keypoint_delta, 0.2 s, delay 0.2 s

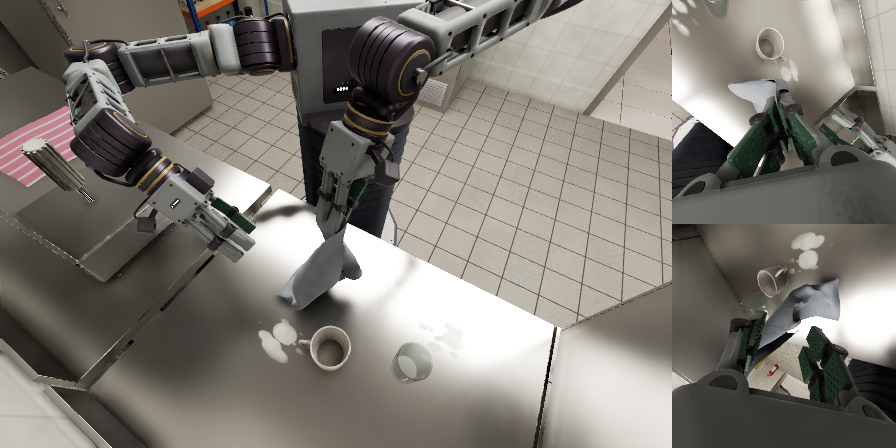R -166 458 283, 66 70 -26, -21 50 84, 55. L -1 387 287, -29 92 -27, -68 -40 -61, 2. Camera 705, 1 82 57, 100 -2 0

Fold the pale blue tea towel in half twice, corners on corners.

R501502518503484491539465494 L509460504508495484498493481
